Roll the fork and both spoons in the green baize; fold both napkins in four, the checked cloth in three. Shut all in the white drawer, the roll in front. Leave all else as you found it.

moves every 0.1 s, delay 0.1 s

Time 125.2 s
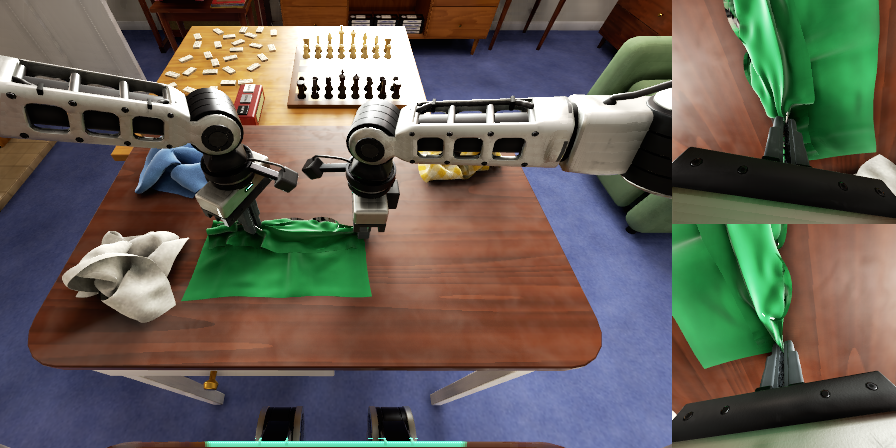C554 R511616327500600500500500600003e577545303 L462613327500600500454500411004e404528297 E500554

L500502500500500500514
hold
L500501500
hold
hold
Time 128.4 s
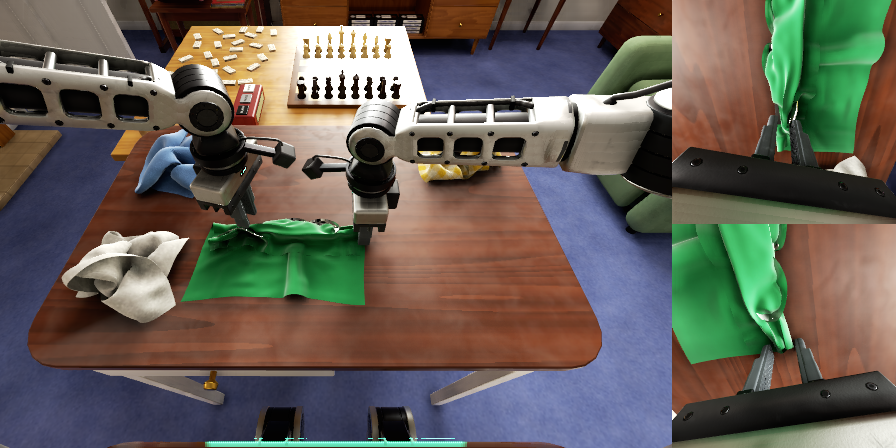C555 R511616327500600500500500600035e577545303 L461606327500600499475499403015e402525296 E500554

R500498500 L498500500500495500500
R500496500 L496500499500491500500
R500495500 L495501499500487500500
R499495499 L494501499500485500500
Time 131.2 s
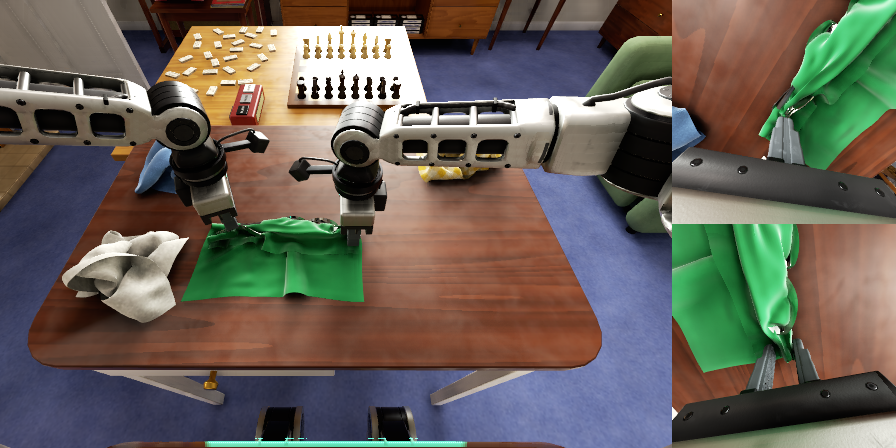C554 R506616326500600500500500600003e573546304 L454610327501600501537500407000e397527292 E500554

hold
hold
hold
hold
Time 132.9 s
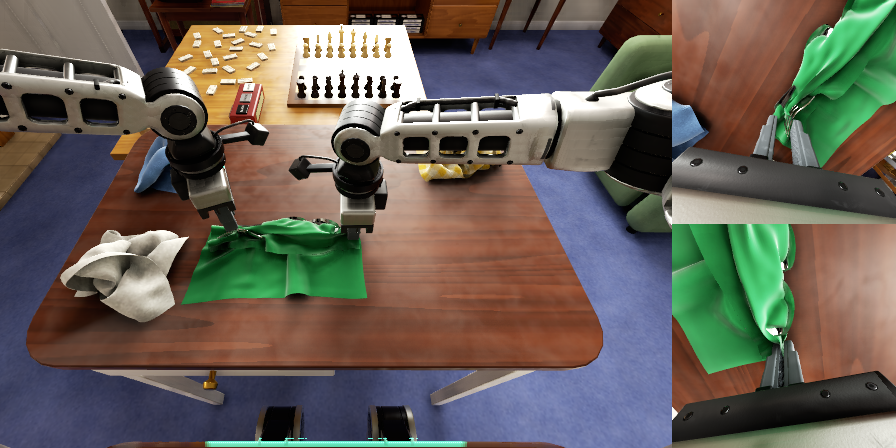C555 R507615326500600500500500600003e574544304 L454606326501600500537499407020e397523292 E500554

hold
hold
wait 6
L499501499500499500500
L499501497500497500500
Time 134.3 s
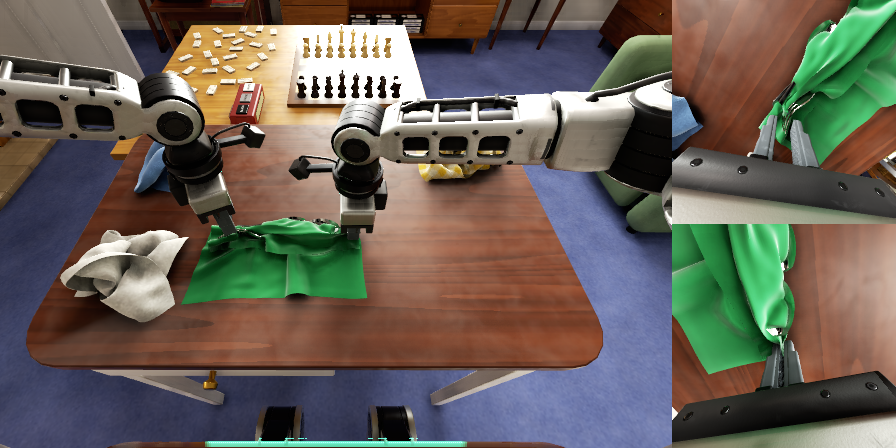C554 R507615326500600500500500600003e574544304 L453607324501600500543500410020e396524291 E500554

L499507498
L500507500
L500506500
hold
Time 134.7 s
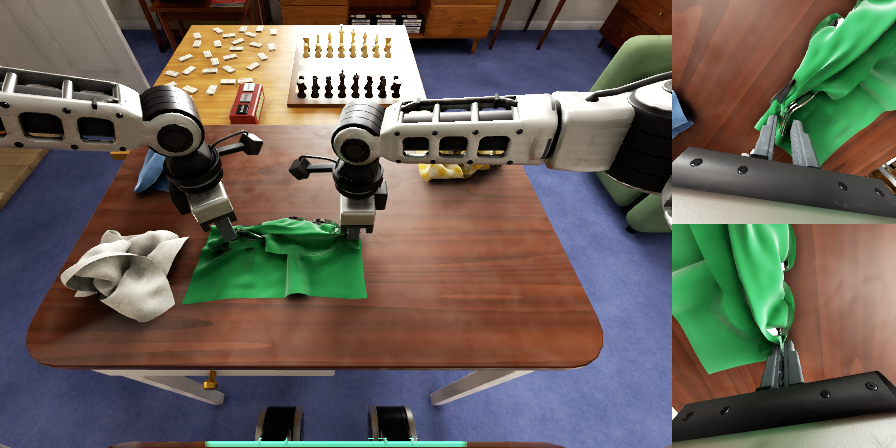C554 R507615326500600500500500600003e574544304 L453610323501600500546500411020e395526291 E500554

L500501500
hold
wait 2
L500500500500500500480
hold
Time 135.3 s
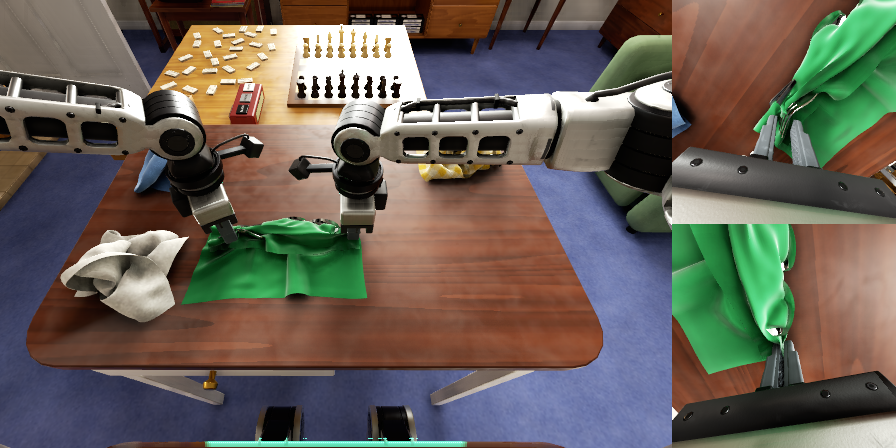C554 R507615326500600500500500600003e574544304 L453611323501600500546500411020e395526291 E500554

hold
hold
hold
hold
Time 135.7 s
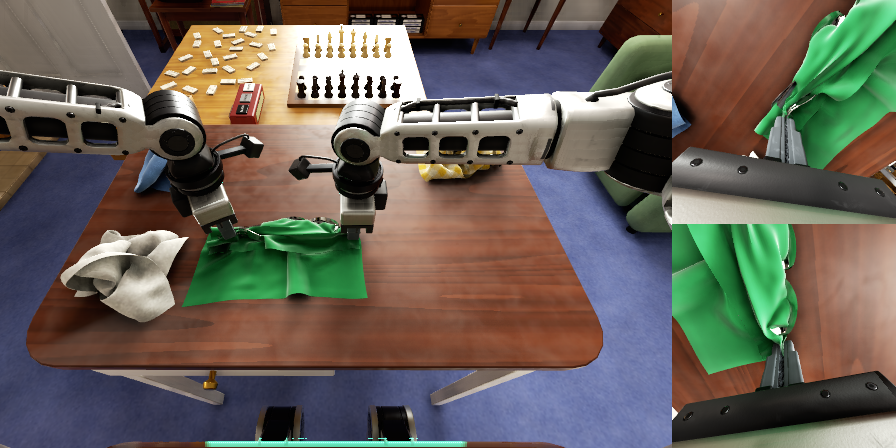C554 R507615326500600500500500600003e574544304 L453611323501600500546500411002e395526291 E500554

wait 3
L499500500
L498499500
L497497500
L496496500
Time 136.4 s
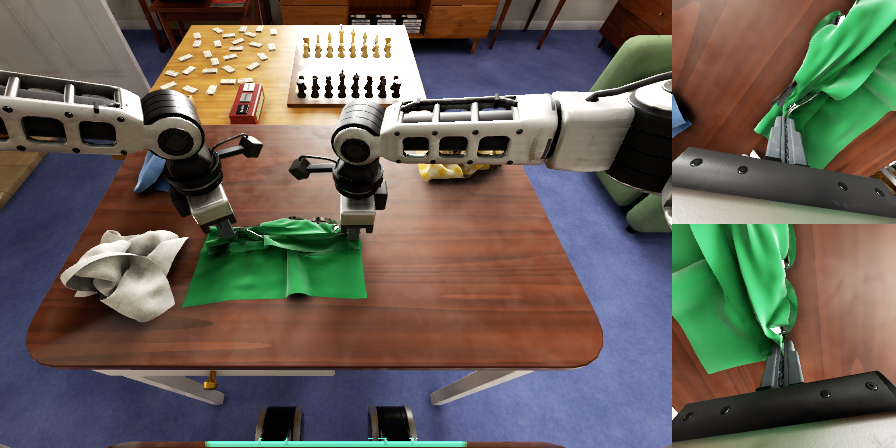C555 R507615326500600500500500600003e574544304 L452610323501600500546500411002e395526290 E500554

L495495500
L495495500
L495495500
L494495500
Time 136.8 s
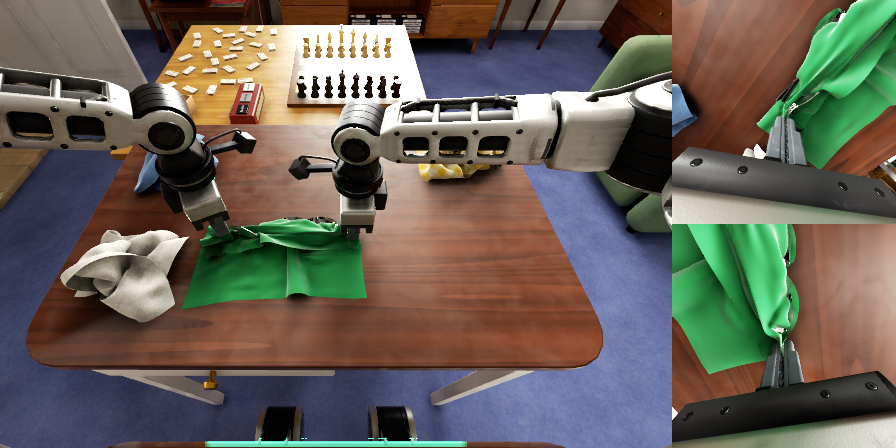C555 R506615326500600500500500600003e574544304 L450608323500600500546500411002e393525289 E500554

L494495500
L493496500
L492496500
L492497500
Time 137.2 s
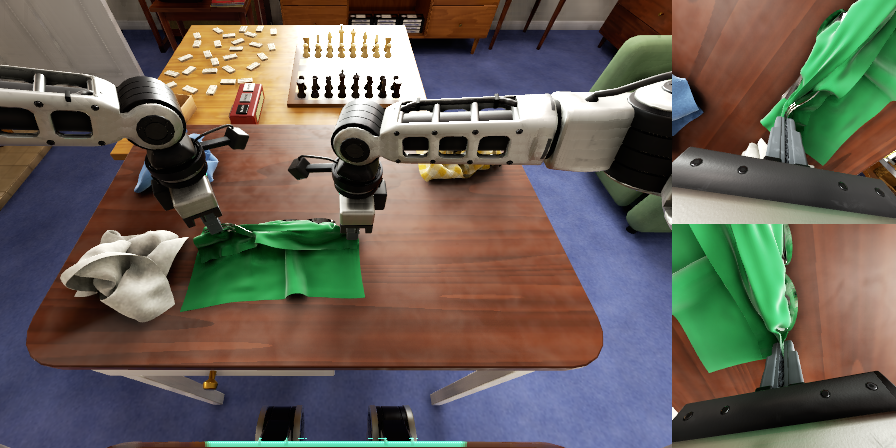C555 R506615325499600500499500600003e574544304 L448607323501600500546500411002e392524287 E500554

L491497500
L491497500
L491497500
L491497500
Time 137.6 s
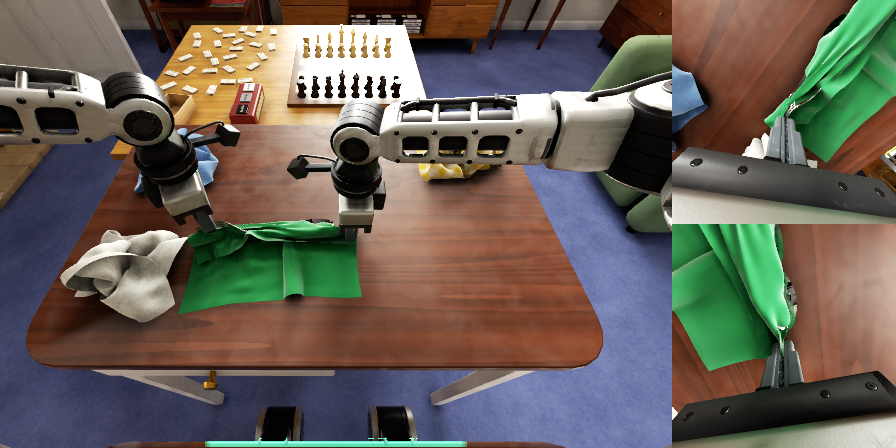C555 R506615325499600500499500600003e574544304 L446605323502600500546499411002e390524285 E500554

L492498500
L493499500
hold
hold
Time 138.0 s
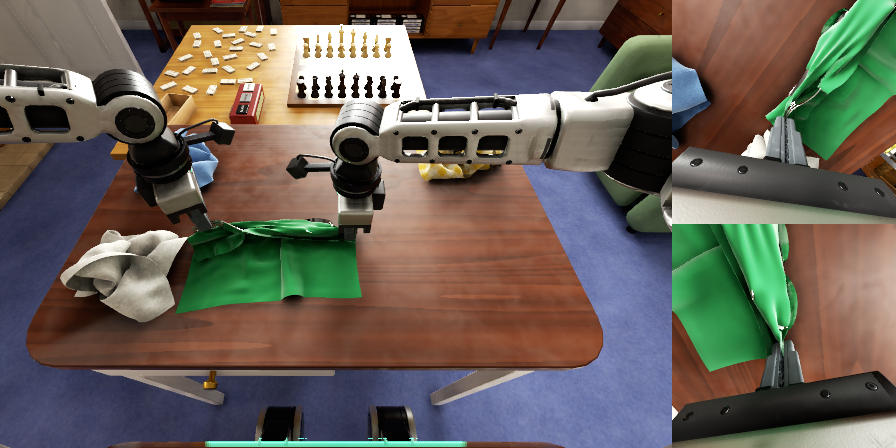C555 R506615325499600500499500600003e573544304 L444605323501600500546499411002e389524284 E500554

hold
hold
hold
hold
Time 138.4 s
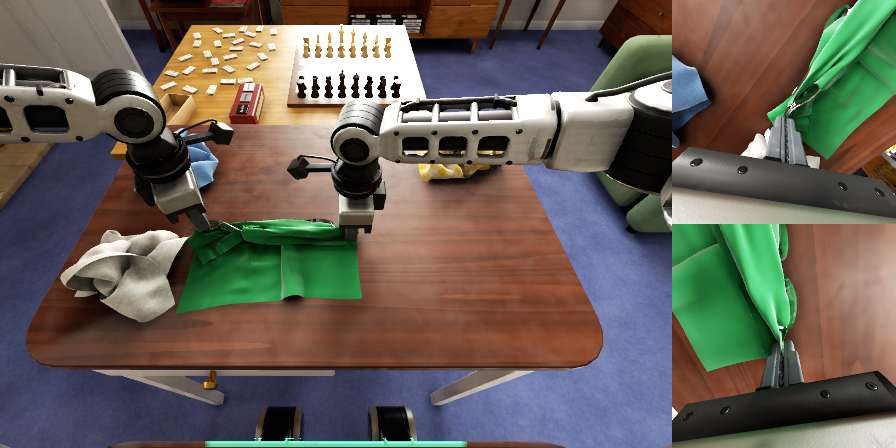C555 R506615325499600500499500600003e574544304 L444605323501600500546499411002e389524284 E500554

hold
hold
hold
hold
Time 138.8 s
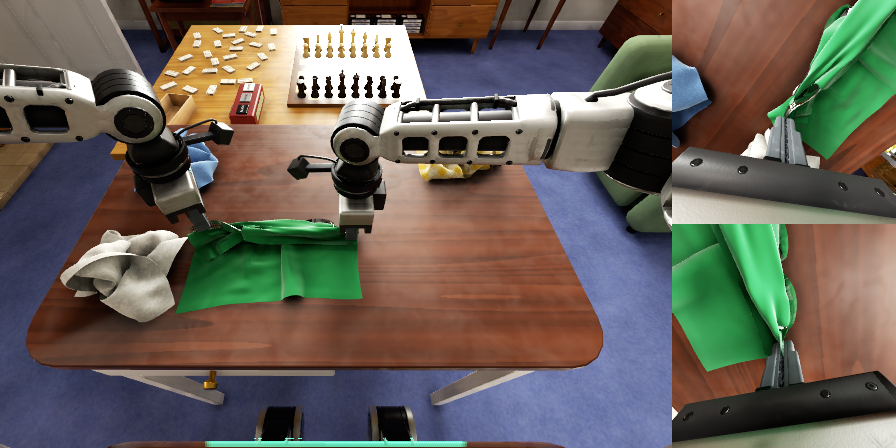C555 R506615325499600500499500600003e574544304 L444605323501600500546499411002e389524284 E500554

hold
hold
hold
hold
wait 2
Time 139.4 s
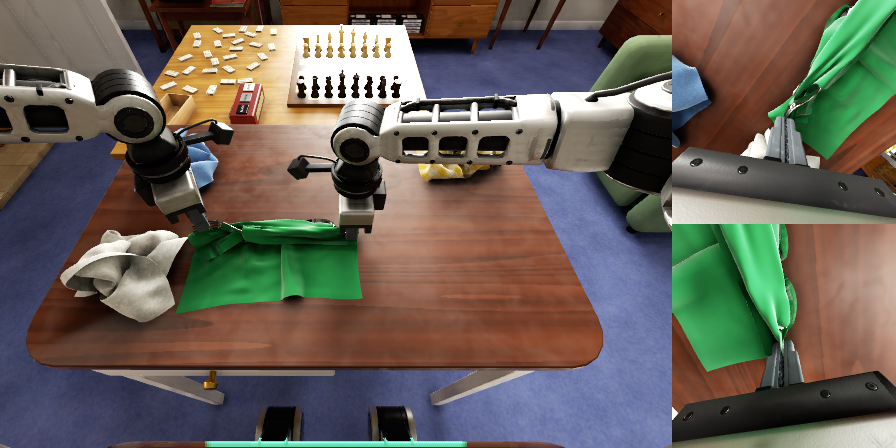C555 R506615325499600500499500600003e574544304 L444605323501600500546499411002e389523284 E500554

hold
hold
hold
hold
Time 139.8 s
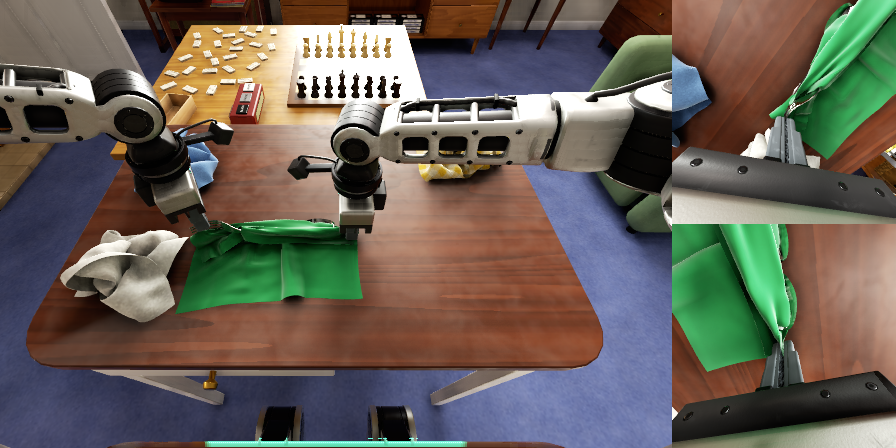C555 R506615325499600500499500600003e574544304 L444605323501600500546500411002e389523284 E500554

hold
hold
hold
hold
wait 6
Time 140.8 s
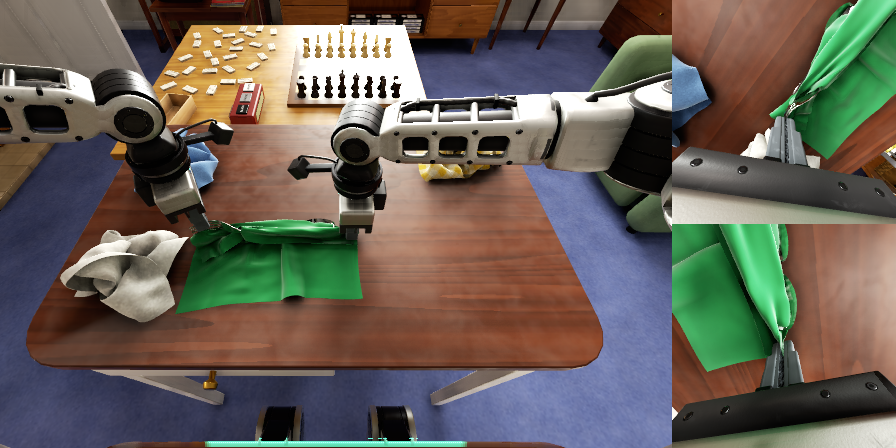C555 R506615325499600500499500600003e574544304 L444605323501600500546500411002e389523284 E500554

hold
hold
hold
L498500500
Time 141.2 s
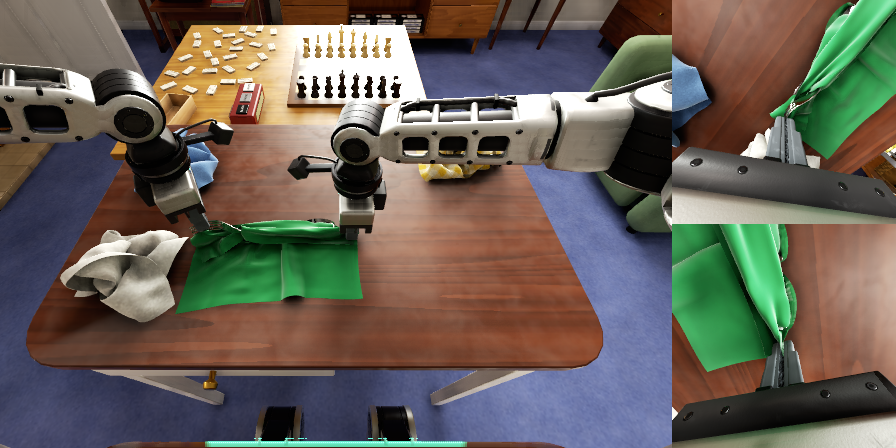C555 R506615325499600500499500600003e574544304 L444605323501600500546500411002e389523284 E500554

hold
hold
hold
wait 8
R502501501501502499500
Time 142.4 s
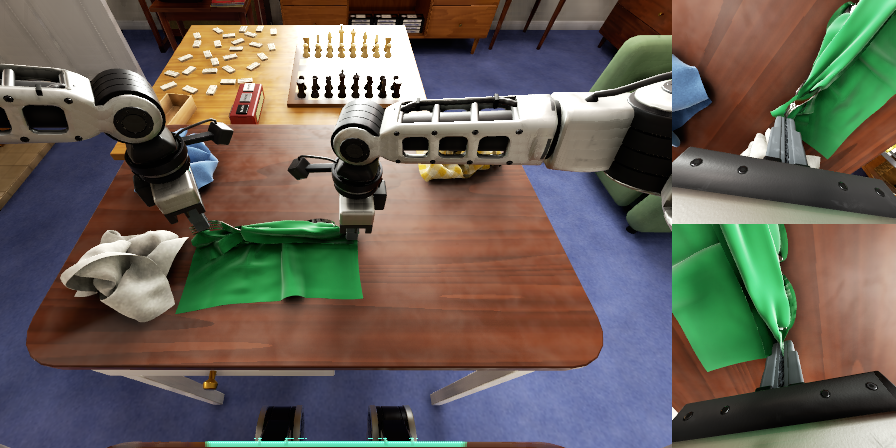C555 R506615325499600500499500600003e574544304 L444605323501600500546500411002e389523284 E500554

R502501501501505499500
R501501500500509499500
R501501500500513499500
R501501501500516499500
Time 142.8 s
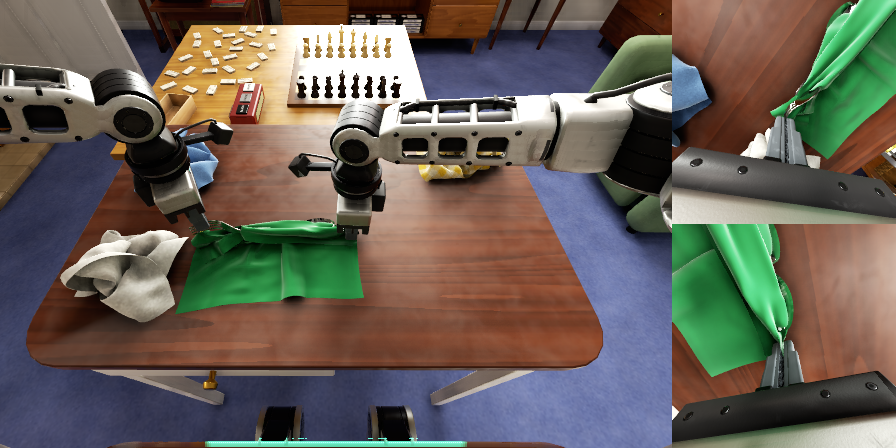C555 R506615325500600500509500600003e573545304 L444605323501600500546500411002e388523284 E500554

R501501501500518499500
R500501501500518500500
R500501500500518500500
R500501500500518499500
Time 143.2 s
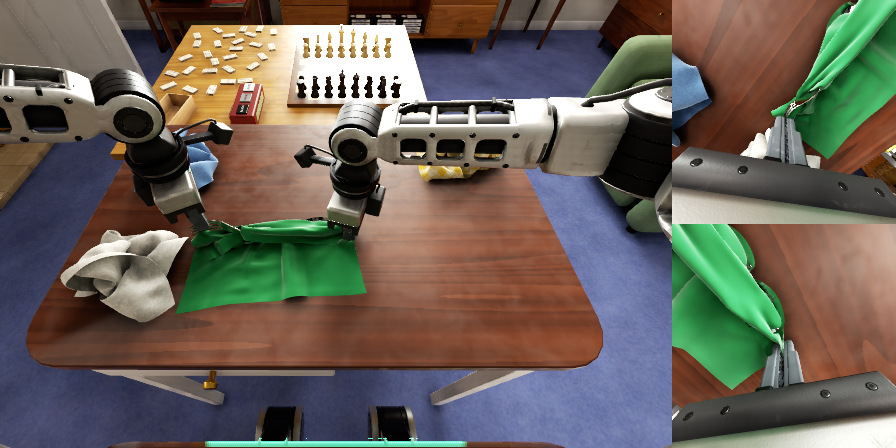C555 R505615325499600500537500593003e573546304 L443605323501600500546500411002e388523284 E500554

R500501501500518499500
R500501501500518499500
R501501500500518500500e500499500
R501501500500519500500
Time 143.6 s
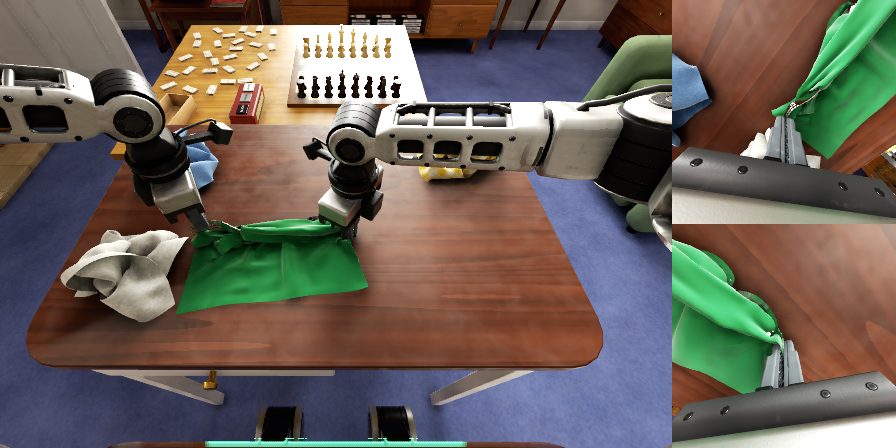C555 R505615325499600500559501581003e573547304 L443605323501600500546500411002e389524284 E500554

R501502501500519499500
R501503501500518499500
R502503501500518499500
R502503501500519499500
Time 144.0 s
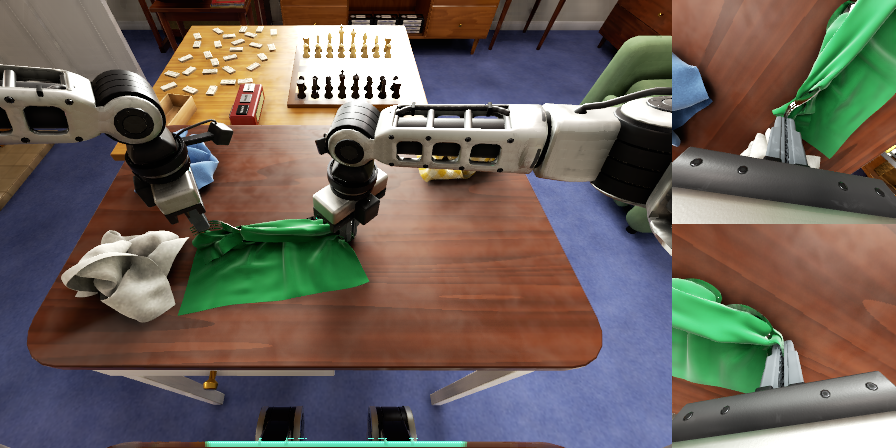C554 R504616325499600500578501562003e573548304 L444605323501600500546500411002e389524284 E500554

R502504501500519499500
R502504501501517499500
R503504501501516499500
R503504501500512499500
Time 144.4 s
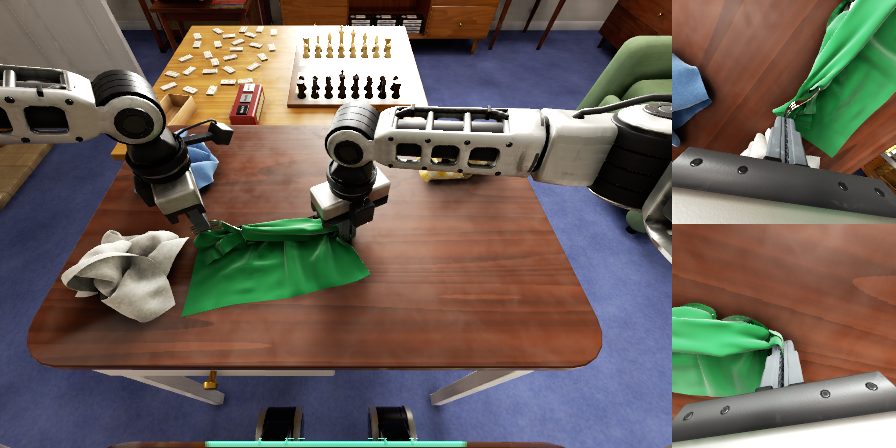C554 R504616325499600500590501544003e572549303 L444605323501600500546500411002e389524284 E500554

R503504501500508499500
hold
hold
hold
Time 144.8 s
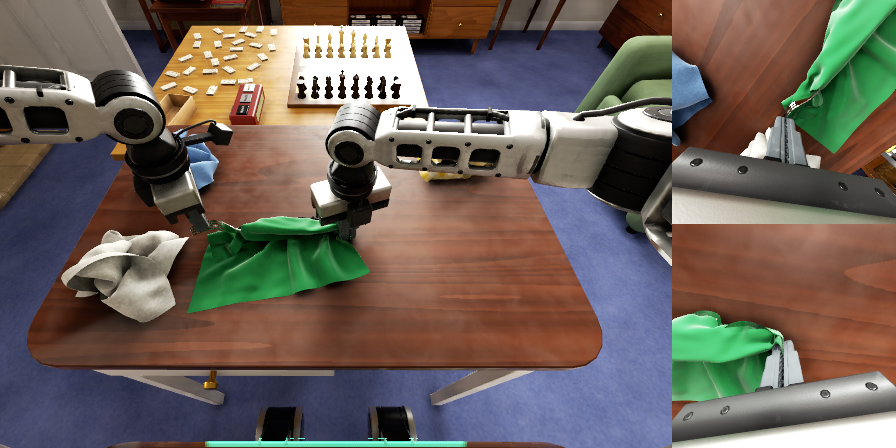C554 R504616325499600500593501536003e573550303 L443605323501600500546500411002e389524284 E500554

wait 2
L499499500
L498499500
L497499500
L496499500
L496499500
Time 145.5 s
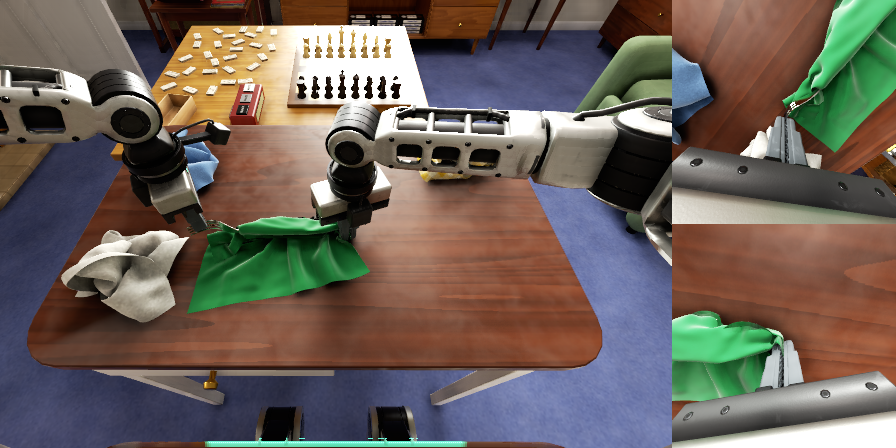C554 R504616325499600500593501536003e573550303 L442605323501600500546500411002e388524283 E500554

L495499500
L495499500
L495499500
L496499500
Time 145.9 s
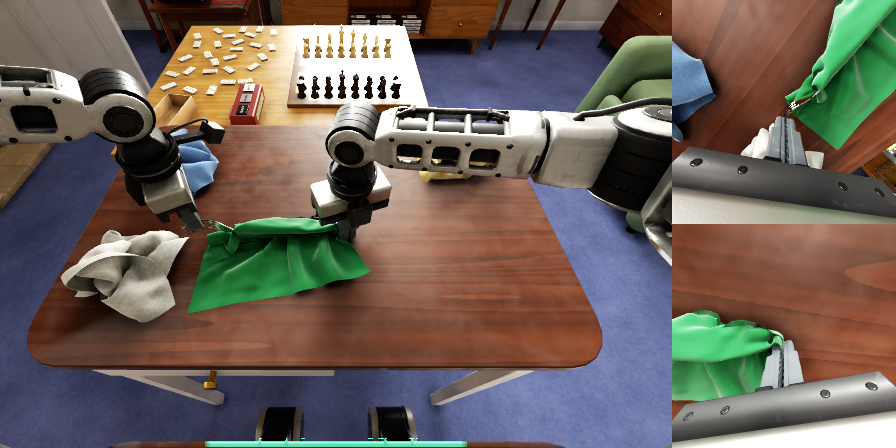C554 R504616325499600500593501536003e573550303 L441604323501600500546500411002e387524282 E500554

hold
hold
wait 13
L497500500
L496500501
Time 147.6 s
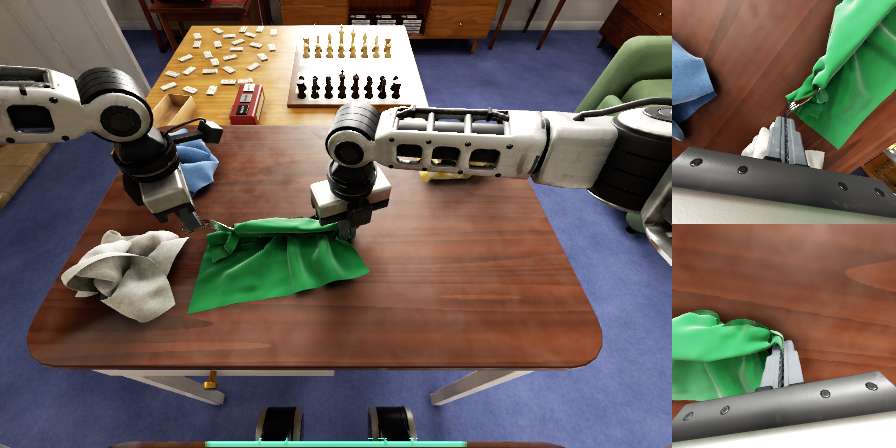C554 R504616325499600500593501536003e573550303 L440604323501600500547500411002e387524282 E500554

L495499502499502501500
L495499502
L496499503500502500500
R502504501500501499500 L496499503
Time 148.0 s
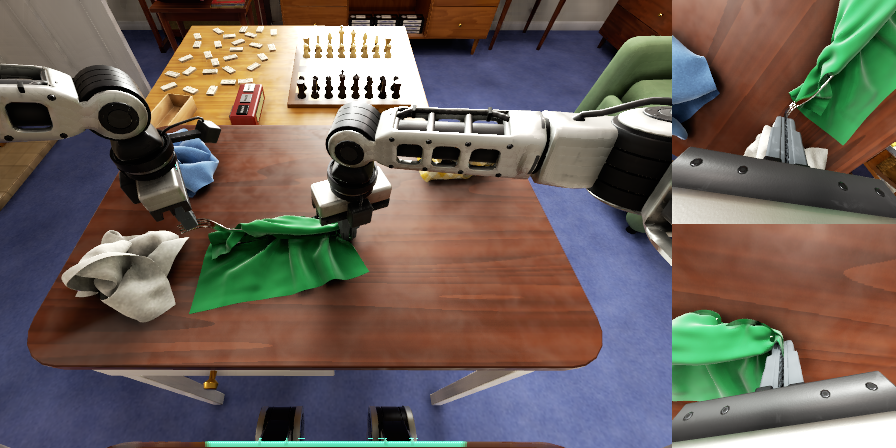C554 R504616326499600500594501535003e573550303 L438604324500600499545499411002e386524281 E500554

L495499503500501500500
L495499503500502500500
L496499503
L496499503500502500500
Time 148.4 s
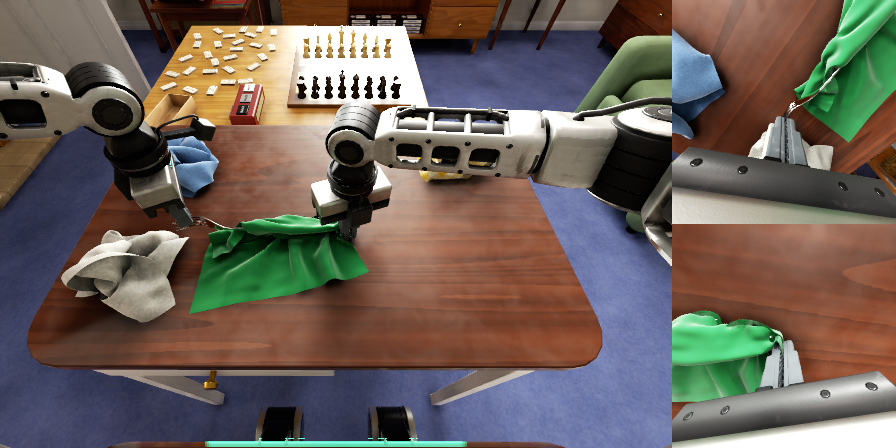C554 R504616326499600500594501535003e573550303 L436604325500600500542500409002e386524280 E500554

L495499504
L495499504500501500500
L495499503500502500500
L496499503
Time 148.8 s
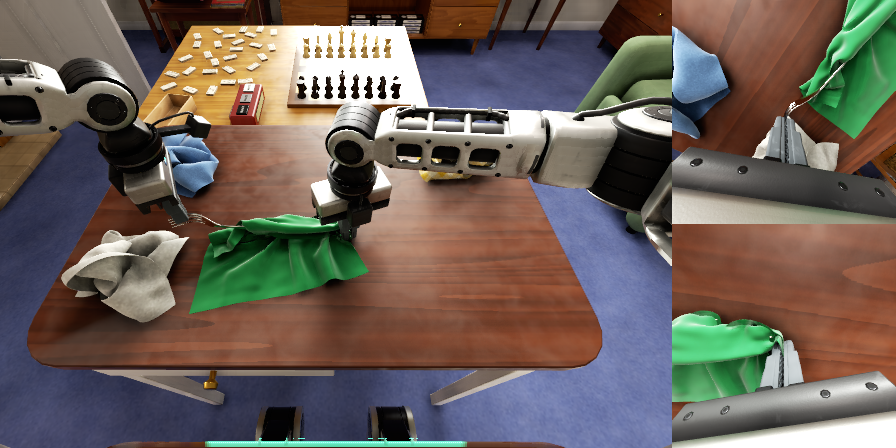C554 R504616326499600500594501535003e573550303 L434603326500600500540500409002e385524280 E500554

L496499503500501499500
L496499503500501499500
L497500502500501500500
hold
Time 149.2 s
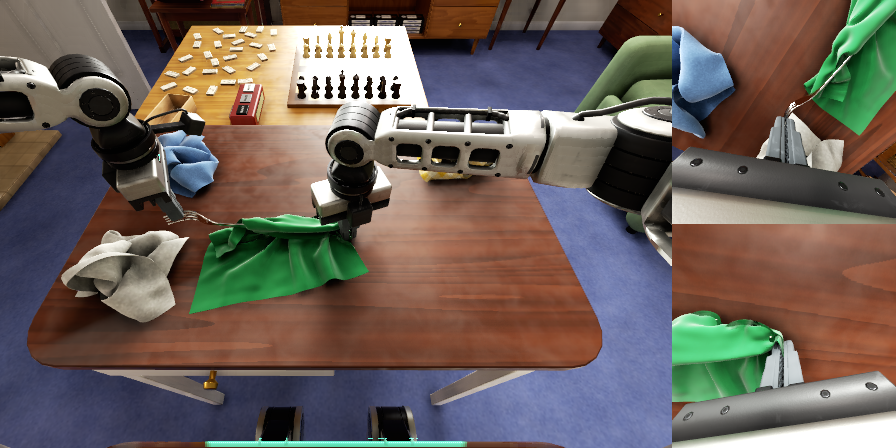C554 R504616326499600500594501535003e573550303 L433603327501600500539499408002e384524279 E500554

hold
hold
L499500501500501500500
L497499502
L495498502500501500500
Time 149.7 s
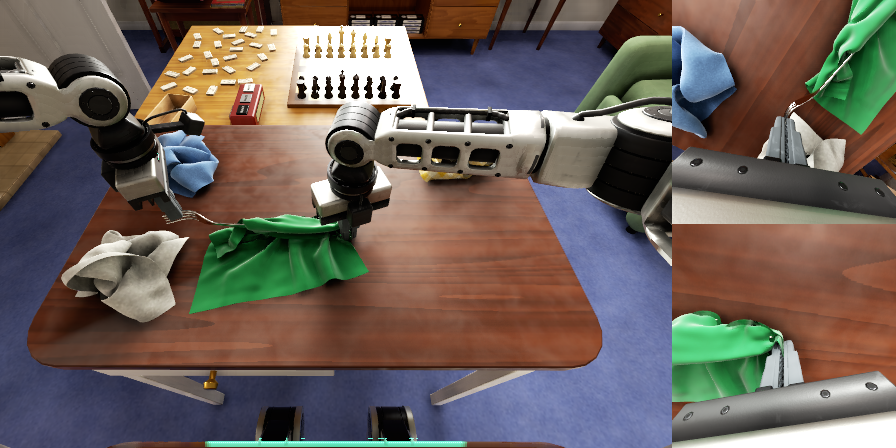C554 R504616326499600500594501535003e573550303 L432603327500600500538500407002e384524279 E500554

L493498503
L491498503500501500500
L490498503500502500500
L490498504
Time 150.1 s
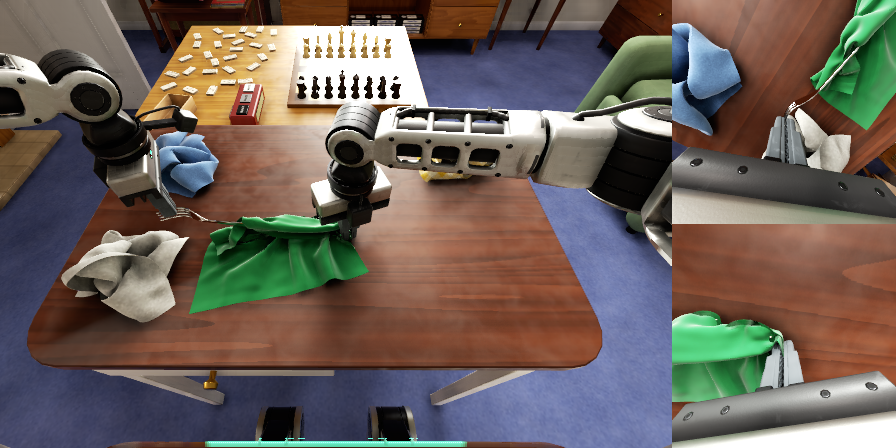C554 R504616326499600500594501535003e573550303 L429602328500600500537500407002e384524278 E500554

L491498504500501500500e499496498
L491498504500502500500
L490498503
L490498503500501500500
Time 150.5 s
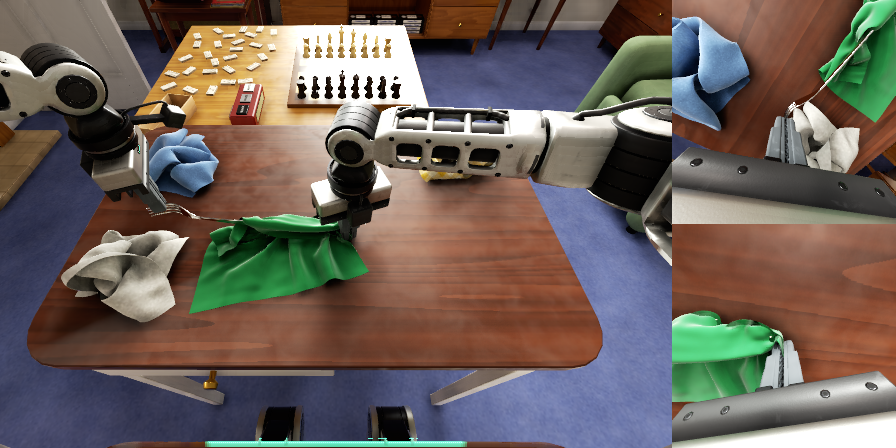C554 R504615326499600500594501535003e573550303 L425601330500600500534500406002e383522276 E500554

L490498504500501500500
L491498504500502500500
L491498503
L490498503500501500500
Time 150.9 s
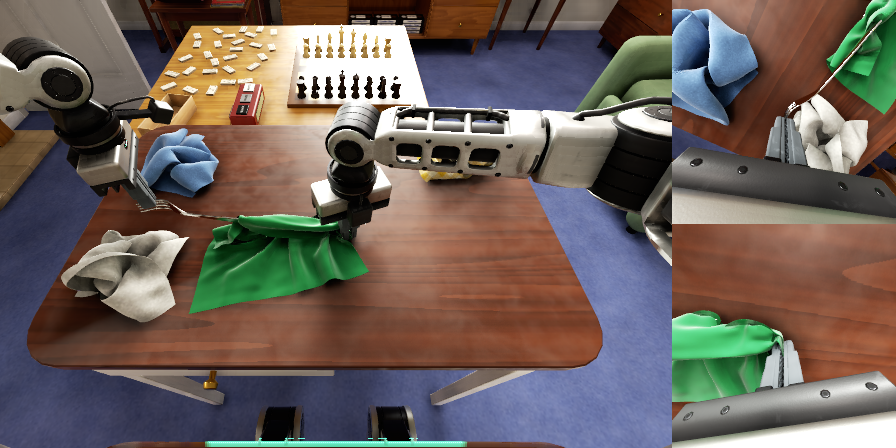C554 R504615326499600500594501535003e573550303 L421600331500600500532500405002e382523275 E500554

L489498503
L489498503499501500500
L490498504500502500500
L490498503
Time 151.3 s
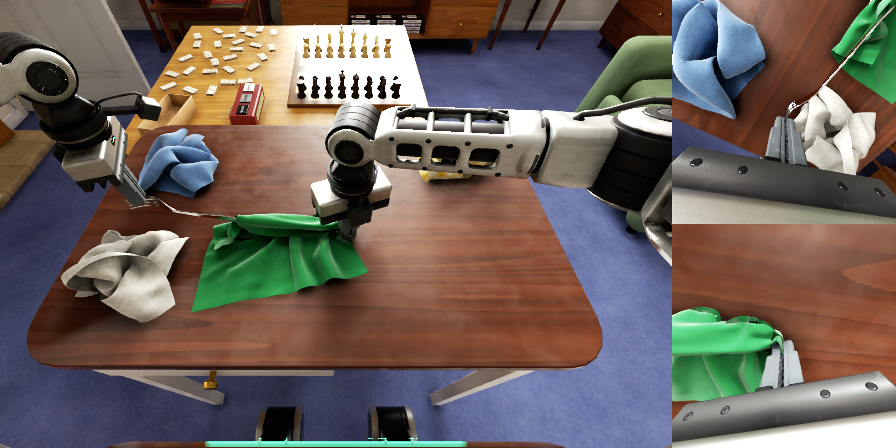C554 R504615326499600500594501535003e573550303 L416599332501600500531500405002e381523274 E500554

L490498503500501500500
L490497503
L491498503
L491498503500501500500
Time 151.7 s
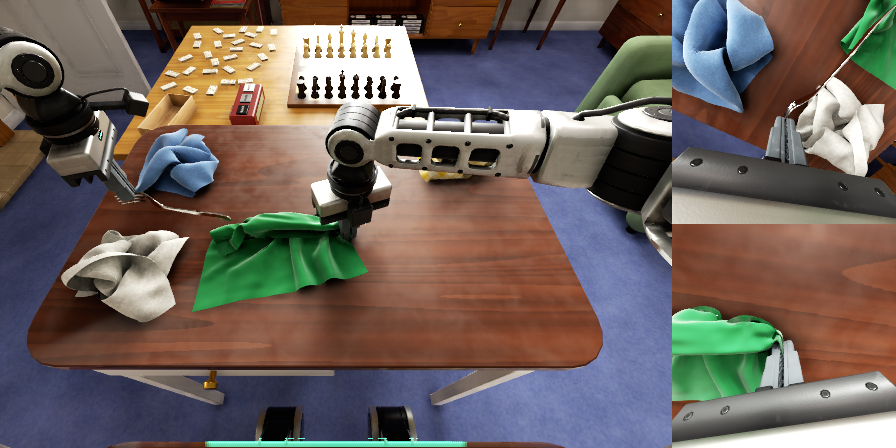C554 R504615326499600500594500535003e573550303 L412598334500600500529500404002e380523272 E500554

L492499503
L494499502
L496500501
hold
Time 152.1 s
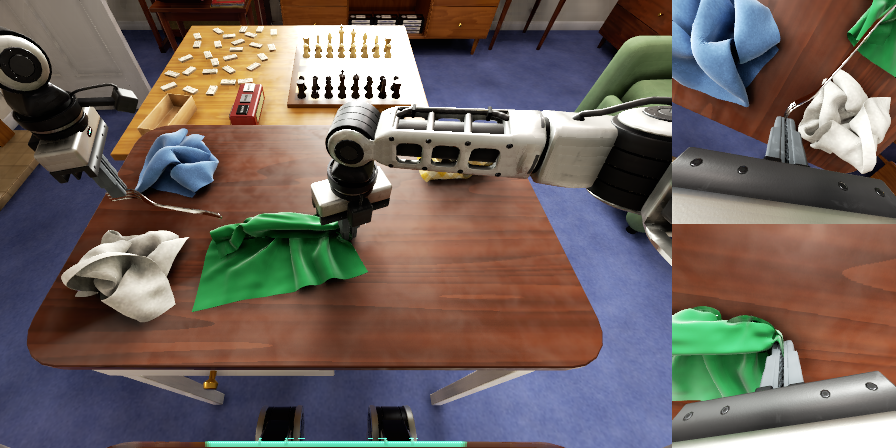C554 R504615326499600500594500535003e573550303 L409597335501600500528500404002e380523272 E500554

L500500501
hold
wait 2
L500502500498500500500
L500504501495500500500
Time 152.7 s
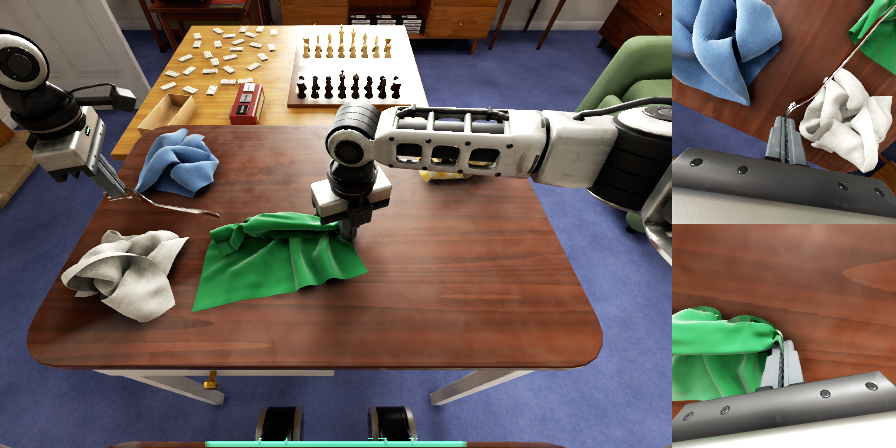C554 R504615326499600500594500535003e573550303 L408597335500600500528500404002e380523272 E500554

L499508502491499500500
L499511502488499500500
L499513502486499500500
L499512502485498501500e522504527
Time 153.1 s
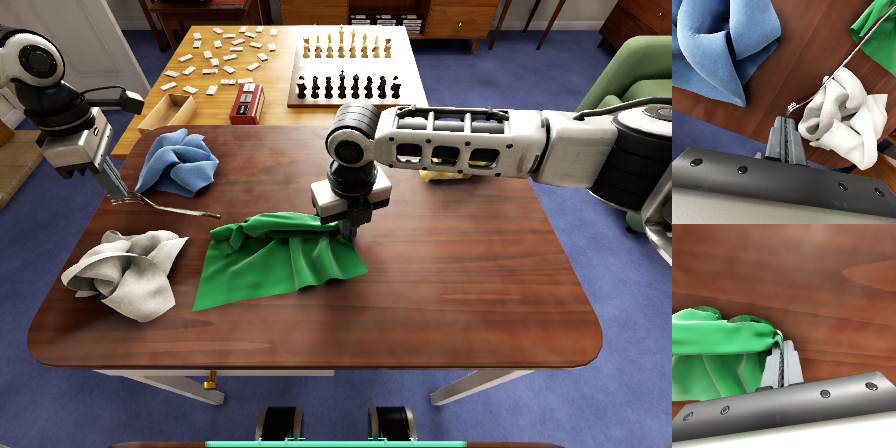C554 R504615326499600500594500535003e573550303 L408600335501599488529488405002e383524278 E500554

L499512502486498501500
L500511502488499501500
L500510501490499500500
L500508502492499500500
